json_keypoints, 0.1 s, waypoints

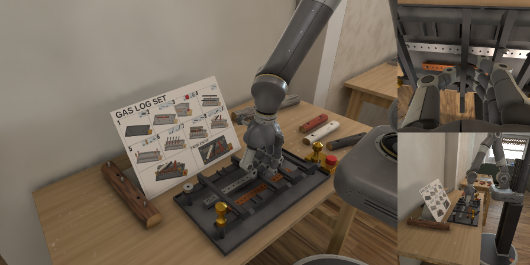R 375 153 83, 1 9 -100, -11 -99 -9, 8, tips 0 -16 175, 30 15 178, 0 15 178, -30 15 178. Base. Camera -3 698 644, 64 -54 -54, -67 -74 -6
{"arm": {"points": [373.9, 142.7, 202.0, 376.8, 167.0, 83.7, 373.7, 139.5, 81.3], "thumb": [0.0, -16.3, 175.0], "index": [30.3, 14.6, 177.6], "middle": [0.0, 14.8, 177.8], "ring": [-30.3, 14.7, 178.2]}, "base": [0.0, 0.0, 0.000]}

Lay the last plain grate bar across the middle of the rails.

{"arm": {"points": [374.9, 151.7, 202.5, 376.4, 163.2, 82.6, 374.2, 143.4, 82.4], "thumb": [0.0, 9.8, 161.1], "index": [30.3, 0.6, 171.6], "middle": [0.0, 1.0, 171.7], "ring": [-30.3, -1.6, 171.3]}, "base": [0.7, 0.0, 0.000]}
